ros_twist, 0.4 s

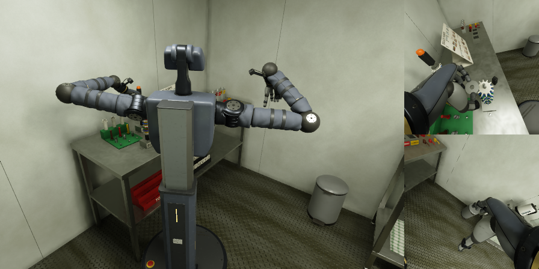R 331 -429 1179, 0 0 -100, 87 -50 0, 96, tips 15 -12 123, 21 106 124, 4 106 125, -13 107 122, -28 104 102. L 417 349 1074, -11 -36 -93, -96 28 0, 18, tips 17 -24 107, 17 -69 108, 6 -45 62, -10 -43 56, -22 -42 50. Base. Camera -953 -187 1613, 88 9 -46, 11 -99 2

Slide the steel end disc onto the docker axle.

right_twist: {linear: {x: 0.000, y: 0.000, z: 0.000}, angular: {x: 0.00, y: 0.00, z: 0.00}}
right_gripper: {position: 0.096}
right_thumb: {thumb_x: 0.000, thumb_y: 0.000, thumb_z: 0.000}
right_index: {index_x: 0.000, index_y: 0.000, index_z: 0.000}
right_middle: {middle_x: 0.000, middle_y: 0.000, middle_z: 0.000}
right_ring: {ring_x: 0.000, ring_y: 0.000, ring_z: 0.000}
right_little: {little_x: 0.000, little_y: 0.000, little_z: 0.000}
left_twist: {linear: {x: -0.001, y: -0.003, z: -0.006}, angular: {x: 0.00, y: 0.00, z: 0.00}}
left_gripper: {position: 0.003}
left_thumb: {thumb_x: 0.000, thumb_y: 0.000, thumb_z: 0.000}
left_index: {index_x: 0.000, index_y: 0.000, index_z: 0.000}
left_middle: {middle_x: 0.000, middle_y: 0.000, middle_z: 0.000}
left_ring: {ring_x: 0.000, ring_y: 0.000, ring_z: 0.000}
left_little: {little_x: 0.000, little_y: 0.000, little_z: 0.000}
cmd_vel: {linear: {x: 0.000, y: 0.000}, angular: {z: 0.000}}
